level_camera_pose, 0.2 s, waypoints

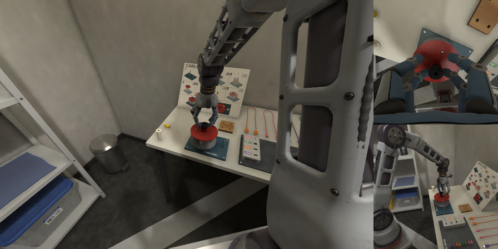R 82 385 500, 0 100 0, 100 0 5, 48, tips 18 -32 146, 18 32 146, -18 21 148, -18 -21 148. Base. Head -10 39. Camera 514, 0 63 78, 100 0 0
R520596375500600500600500505048t500500500i500500500m500500500r500500500 B500500500 E500500

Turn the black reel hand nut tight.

R523596374499600500588500452048m500495498r500504498
